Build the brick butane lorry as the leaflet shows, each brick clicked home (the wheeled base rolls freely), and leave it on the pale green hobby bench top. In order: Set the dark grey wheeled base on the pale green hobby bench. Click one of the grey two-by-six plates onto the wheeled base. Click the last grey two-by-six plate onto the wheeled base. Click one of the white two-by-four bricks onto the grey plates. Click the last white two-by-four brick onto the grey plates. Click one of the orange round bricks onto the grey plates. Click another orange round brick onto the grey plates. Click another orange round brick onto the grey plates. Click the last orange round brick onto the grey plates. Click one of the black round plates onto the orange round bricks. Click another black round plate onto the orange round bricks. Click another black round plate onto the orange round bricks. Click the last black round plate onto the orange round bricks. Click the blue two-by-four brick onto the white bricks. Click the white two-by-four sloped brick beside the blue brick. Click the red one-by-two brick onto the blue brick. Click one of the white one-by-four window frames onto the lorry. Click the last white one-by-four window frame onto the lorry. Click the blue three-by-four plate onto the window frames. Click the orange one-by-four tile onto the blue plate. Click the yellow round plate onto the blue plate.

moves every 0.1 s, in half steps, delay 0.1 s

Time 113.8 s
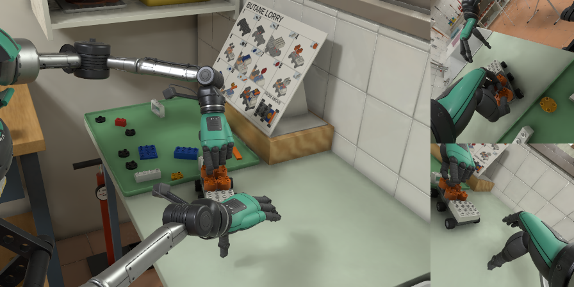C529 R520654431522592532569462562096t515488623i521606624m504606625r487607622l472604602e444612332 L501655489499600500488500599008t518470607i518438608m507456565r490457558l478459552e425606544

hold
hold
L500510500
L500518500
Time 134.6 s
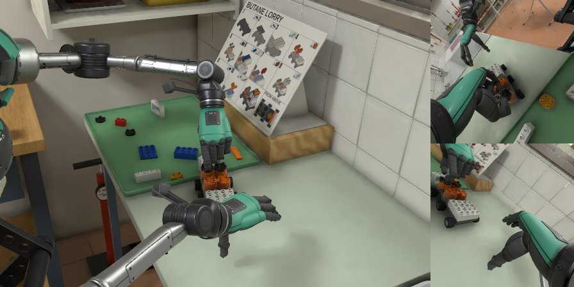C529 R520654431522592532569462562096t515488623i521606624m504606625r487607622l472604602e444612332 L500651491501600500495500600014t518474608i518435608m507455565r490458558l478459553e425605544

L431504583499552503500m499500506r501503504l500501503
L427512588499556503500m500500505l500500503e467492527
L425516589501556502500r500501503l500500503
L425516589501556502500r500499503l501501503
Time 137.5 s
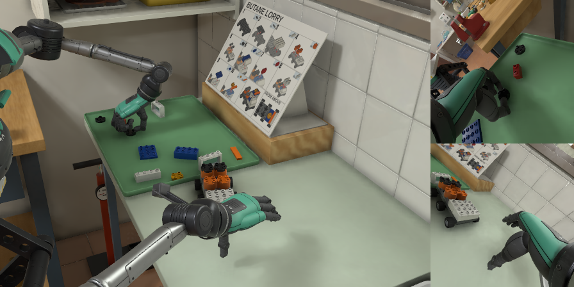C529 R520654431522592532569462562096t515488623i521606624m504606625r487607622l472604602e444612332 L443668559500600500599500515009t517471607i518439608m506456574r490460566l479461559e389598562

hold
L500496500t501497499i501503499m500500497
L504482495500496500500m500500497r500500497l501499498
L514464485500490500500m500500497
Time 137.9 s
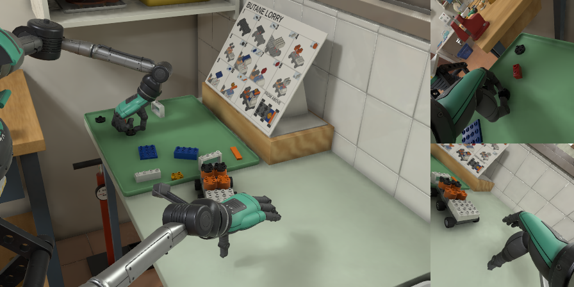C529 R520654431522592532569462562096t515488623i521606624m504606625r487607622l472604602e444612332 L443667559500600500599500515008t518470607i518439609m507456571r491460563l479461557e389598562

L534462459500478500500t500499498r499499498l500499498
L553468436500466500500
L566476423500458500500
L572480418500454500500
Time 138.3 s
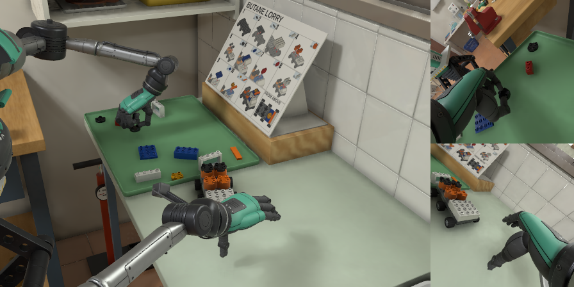C529 R520654431522592531569462562096t515488623i521606624m504606625r487607622l472604602e444612332 L451660550500600501594500533008t518470606i518439609m507456568r490459560l478459554e397600560

L573484415500452500500e555508479
L570484414499452498500t499498499i500505497m500500499e552506478
L571482416499452498500r500499499e551506476
L573484415499452498500t500497499m500500498l500500499e547508474
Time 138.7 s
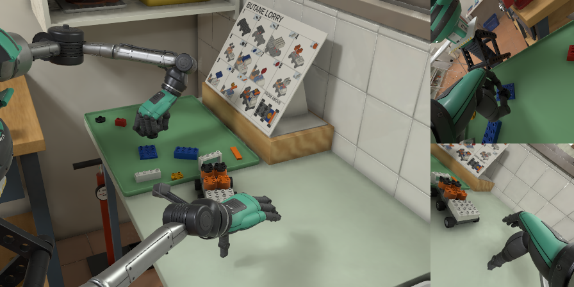C529 R520654431522592531569462562096t515488623i521606624m504606625r487607622l472604602e444612332 L466657532500600501578500562008t518470607i518439608m507456568r490459560l478459554e409601556

L573484415499452498500m500500498r500499498e545508473
L573484415499452498500i501505497m500499498l500500498e544504472
L573484415499452498500e544500472
L573482415499452498500t499497498m500500499r500500499l501499499e541502471
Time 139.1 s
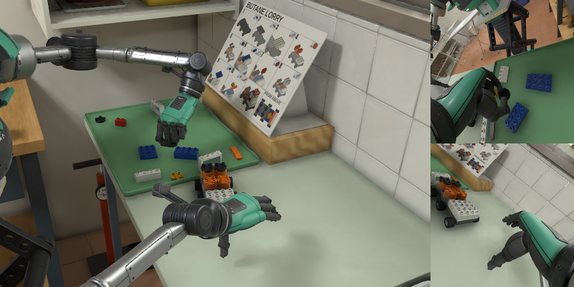C529 R520654431522592531569462562096t515488623i521606624m504606625r487607622l472604602e444612332 L481653515499600500552500585008t518470607i518439608m507456566r490458558l478459553e419602549

L571484416499452498500e538504470
L573482415501452497500
L573484415501452497500
L571486416500454496500
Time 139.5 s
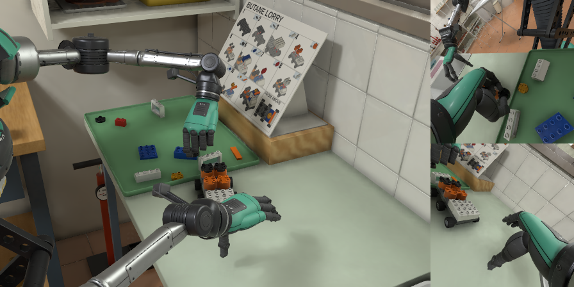C529 R520654431522592531569462562096t515488623i521606624m504606625r487607622l472604602e444612332 L494650499498600500525500597008t518470607i518439608m507456565r490458558l479459552e425603544

L568490422500456496500
L561498431501460497500
L542514454501472497500e519498477
L521526476501486497500
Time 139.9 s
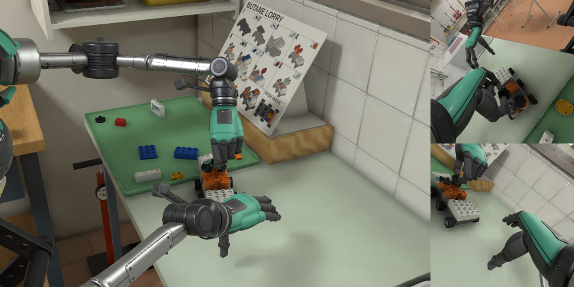C529 R520654431522592531569462562096t515488623i521606624m504606625r487607622l472604602e444612332 L509648481499600500491500600008t518470607i518439608m507456565r490458558l479459552e434603535

L507524496501494497500
L502514499499498498500t499498498i501505498
Lt499499498i501504498m500500501r500500501l500501501
Lm500500502
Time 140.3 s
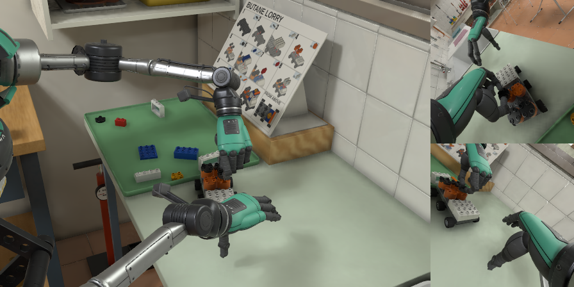C529 R520654431522592531569462562096t515488623i521606624m504606625r487607622l472604602e444612332 L511652479499600500487500599008t518470607i518439608m507456565r490458558l479459552e434604534

Lr500500502l500501502
Lm500500502
L499500503
hold
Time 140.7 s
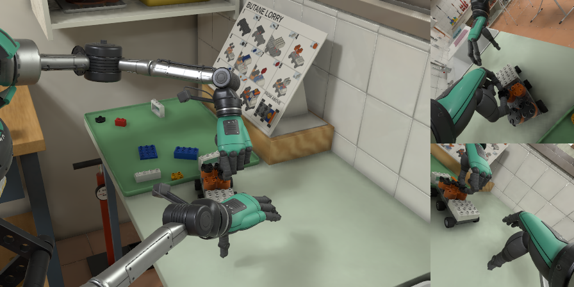C529 R520654431522592532569462562096t515488623i521606624m504606625r487607622l472604602e444612332 L511652479500600499487500599008t517470607i518439608m507456567r490458560l478460554e434604534

L498500501
L498502501500498500500
L498504501
L498506501
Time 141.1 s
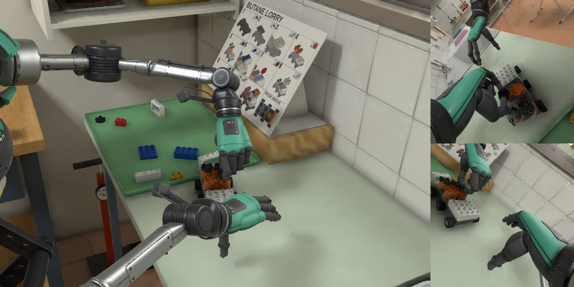C529 R520654431522592532569462562096t515488623i521606624m504606625r487607622l472604602e444612332 L511653480500600499486500599008t517470607i518439608m507456568r490458560l478460554e434604535

L497506499
L500506500
L500504500
L500504500
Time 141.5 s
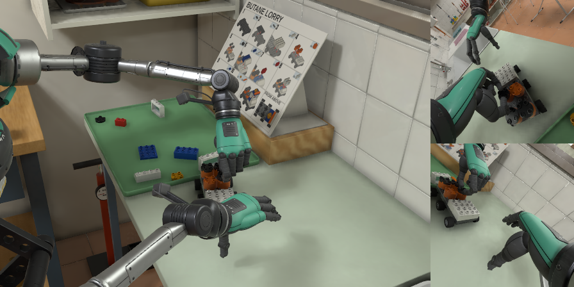C529 R520654431522592532569462562096t515488623i521606624m504606625r487607622l472604602e444612332 L511654480500600499486500599008t517470606i518439608m507456568r490458560l478460554e434605535

hold
hold
hold
L500510500t500498499i501505498m500500499r500500499
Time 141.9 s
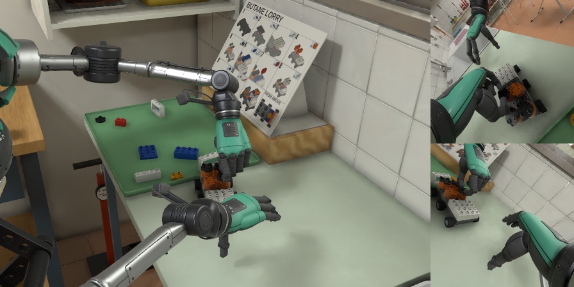C529 R520654431522592532569462562096t515488623i521606624m504606625r487607622l472604602e444612332 L511654480500600499486501599008t517470606i518438608m507456568r490458560l478460554e434605535

L500518500t500497499i501506498m500500498l501499499
L498522501r500500498
L498524501m500500498l500499498
L498522501504500502500
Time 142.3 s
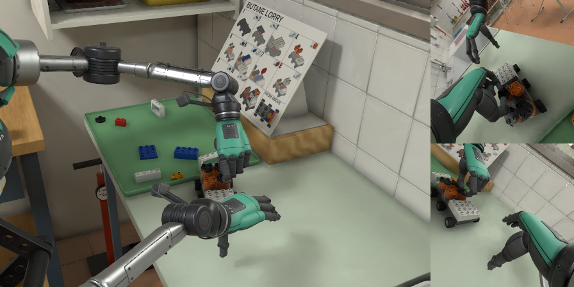C529 R520654431522592532569462562096t515488623i521606624m504606625r487607622l472604602e444612332 L511655479500600499486501599008t517470606i518438607m507456566r490458558l479459553e434605534

L499522503507500503500
L499522503508500502500
L499522503510500501500
hold
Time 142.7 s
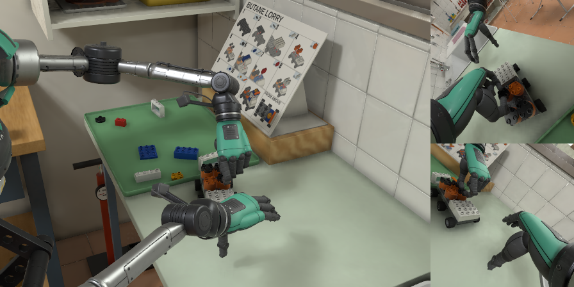C529 R520654431522592532569462562096t515488623i521606624m504606625r487607622l472604602e444612332 L511655479500600503485497599008t517470607i518438607m507456565r490458558l478459552e435605534

L498520504
L499514505499502503500
L499510505497502502500
L499506503493500500500
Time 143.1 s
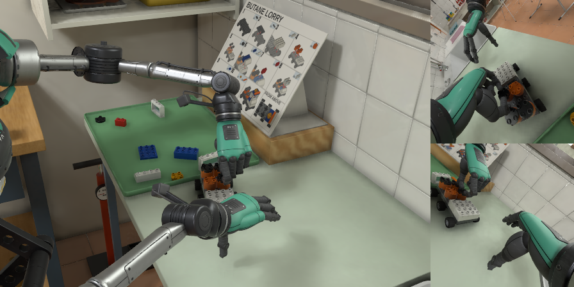C529 R520654431522592532569462562096t515488623i521606624m504606625r487607622l472604602e444612332 L511655480499600502486498599008t517470607i518439607m507456565r490458558l478459552e435605534

L498502501493500500500
hold
hold
L498504501500500500500
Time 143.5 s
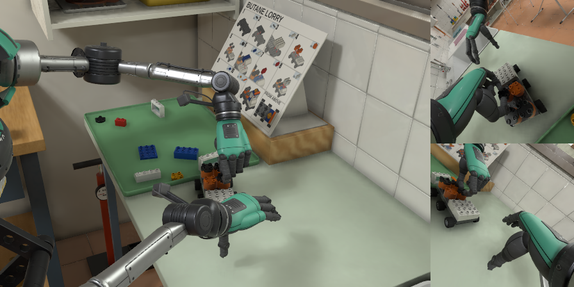C529 R520654431522592532569462562096t515488623i521606624m504606625r487607622l472604602e444612332 L511655480499600499486501599008t517470607i518439608m507456565r490458558l478459552e434605534

hold
hold
hold
L497500499i500504498
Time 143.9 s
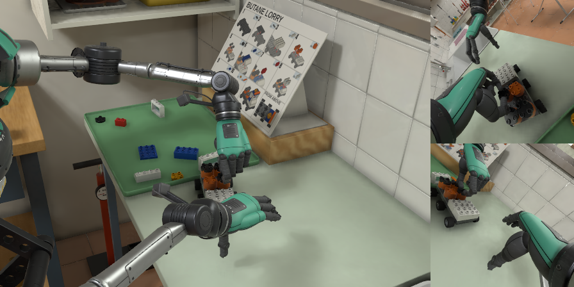C529 R520654431522592532569462562096t515488623i521606624m504606625r487607622l472604602e444612332 L511655480500600499486501599008t517470607i518439608m507456565r490458558l478459552e434605534

L497498499t500499499i500501499
Lt500501500i500499500
L498494501t500502500i500499500
L494478506499496498500t500503500i500498500
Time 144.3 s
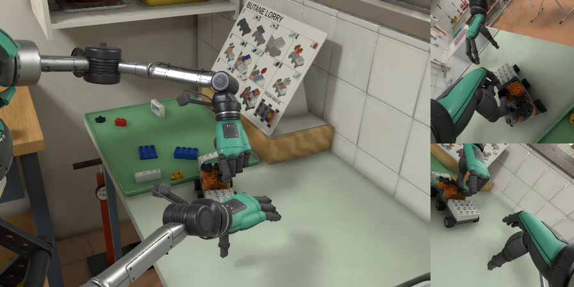C529 R521654431522592531569462562096t515488623i521606624m504606625r487607622l472604602e444612332 L511654480499600499486501599009t517470607i518438608m507456565r490458558l478459552e434605535

L488464514499490498500t500504500i500495500m500500501r500500501l500501501
L465470539500474500500t500502500m500501504r500501503l501502502
L443486564500458500500m500500506r500501505l501501504e416482585
L425500582500446500500t500499500i499499500m500500506
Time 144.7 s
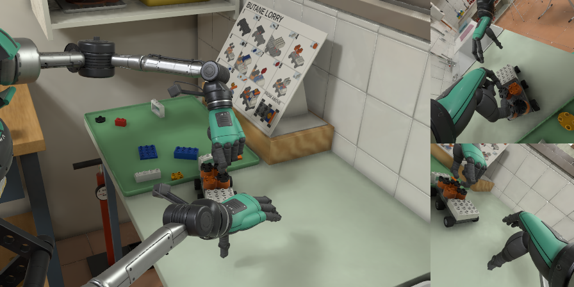C529 R521654431522592532569462562096t515488623i521606624m504606625r487607622l472604602e444612332 L504649487500600499469501595014t517474607i518433608m507457569r490459561l479460554e424603546

L420506585500444500500m500500505r500501505l500500503
L419508583500444500500t500499499r500501503
L423508581500444500500r500500502l500500502
L423508581498444501500m500500501r500500501l500500502
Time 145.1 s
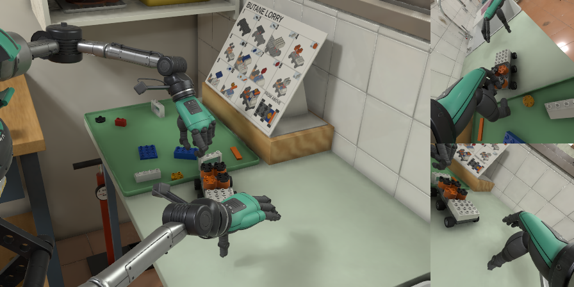C529 R520654431522592532569462562096t515488623i521606624m504606625r487607622l472604602e444612332 L487651505501600500433501574013t517473606i517433608m507457573r490460565l478460558e398598560

L422510584498444501500
L420510585501442502500
L420510585501442502500l501501501
L422510584500444500500
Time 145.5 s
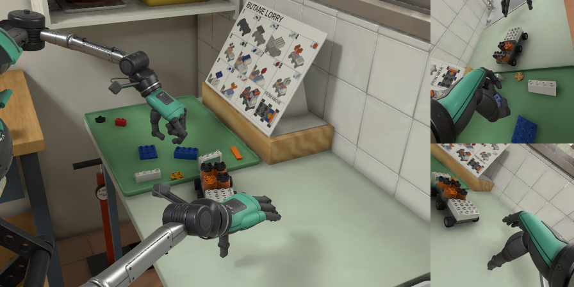C529 R520654431522592532569462562096t515488623i521606624m504606625r487607622l472604602e444612332 L473653520501600500411501545013t517473606i517433608m507457574r490460566l478460559e378593564

L422510584498444501500
L422508584499444503500e404462476
L422510584501444502500e410468470
L422510584501442502500
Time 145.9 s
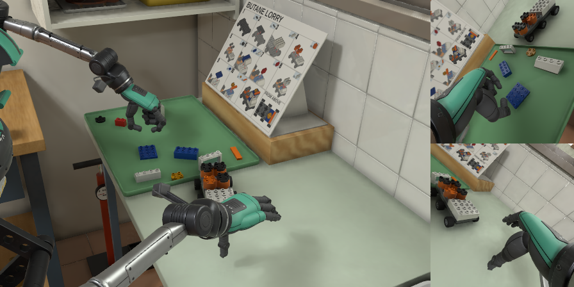C529 R520654431522592532569462562096t515488623i521606624m504606625r487607622l472604602e444612332 L457655537501600499400501506013t517473606i517433608m507457574r490460566l479461560e356583560

L422510584501442502500
L422510584501444502500
L422510584500444500500
L422510584500442500500e444494461
